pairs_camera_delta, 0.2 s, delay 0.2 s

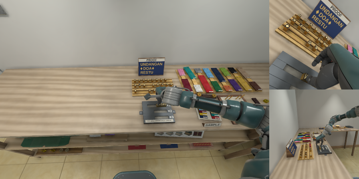R 141 65 703, 0 61 79, -3 -79 61, 14, tips 14 26 124, 15 67 126, 7 44 68, -10 41 60, -21 39 55. Base. Camera 651, 0 -62 -78

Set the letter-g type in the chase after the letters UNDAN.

position x=-30 y=-61 z=+47 rotation rx=-0.6 ry=-0.4 rz=-0.4 grip=-1 thumb thumb_x=+0 thumb_y=+0 thumb_z=+0 index index_x=+0 index_y=-1 index_z=+0 middle middle_x=-1 middle_y=+0 middle_z=+6 ring ring_x=+0 ring_y=+0 ring_z=+5 little little_x=+0 little_y=+0 little_z=+4
